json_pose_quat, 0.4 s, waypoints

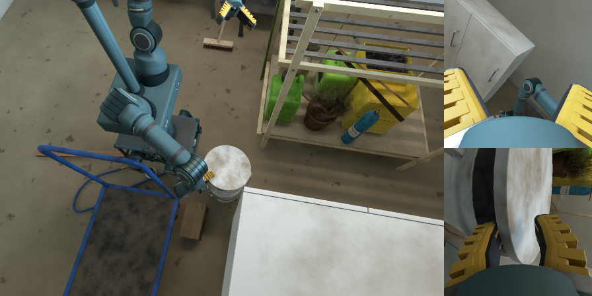R 397 -265 601, 57 59 -58, 40 42 82, 41. L 462 92 1307, 39 -91 -13, -81 -41 43, 87. Camera 533 -601 1922, -7 37 -93, 98 17 0
{"right": {"position": [0.397, -0.265, 0.601], "rotation": [0.172, 0.334, 0.824, 0.425], "gripper": 0.041}, "left": {"position": [0.462, 0.092, 1.307], "rotation": [0.477, 0.704, -0.264, 0.456], "gripper": 0.087}}

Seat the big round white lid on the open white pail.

{"right": {"position": [0.378, -0.286, 0.581], "rotation": [0.154, 0.341, 0.848, 0.376], "gripper": 0.038}, "left": {"position": [0.462, 0.091, 1.307]}}
